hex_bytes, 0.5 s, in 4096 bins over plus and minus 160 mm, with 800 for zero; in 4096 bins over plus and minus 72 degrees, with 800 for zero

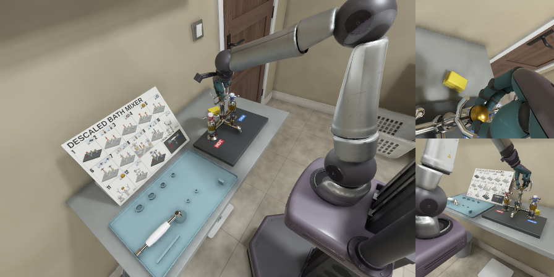R 20 477 742, 12 99 7, -24 -4 97, 17, tips 15 31 124, 24 62 126, 6 63 126, -10 43 56, -22 41 51. Base. Camera 1504, -6 71 71, 100 9 0

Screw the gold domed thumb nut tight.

80A7FC7F680A7F7861B047D86FC83680E8D481F8078B282F8027DF81F8057EB82B800800800
